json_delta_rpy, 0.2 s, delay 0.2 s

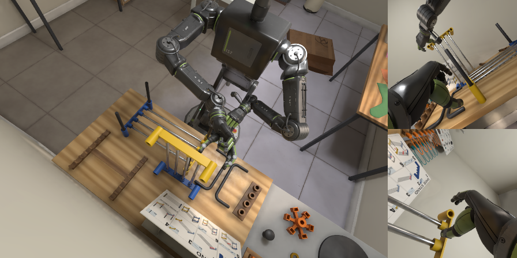R 621 169 395, 100 1 2, -1 100 3, 82, tips 15 -1 125, 24 95 126, 6 95 126, -10 40 66, -22 39 59. L 339 120 121, 75 -14 -64, -63 12 -77, 50, tips 15 -3 124, 15 -91 125, 7 -44 74, -10 -41 66, -21 -39 59. Base. Camera 884 176 1037, -43 -17 -89, -55 83 11

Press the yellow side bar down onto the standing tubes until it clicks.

{"right": {"position": {"x": -9.1, "y": -29.0, "z": 0.8}, "rotation": {"roll": 4.7, "pitch": 4.1, "yaw": -3.0}, "grip": 0.86}, "left": {"position": {"x": 23.7, "y": 24.9, "z": 28.4}, "rotation": {"roll": -7.0, "pitch": -0.1, "yaw": 1.9}, "grip": 0.25, "thumb": {"thumb_x": 0.0, "thumb_y": -5.8, "thumb_z": 0.1}, "index": {"index_x": 0.0, "index_y": 8.5, "index_z": 0.1}}}
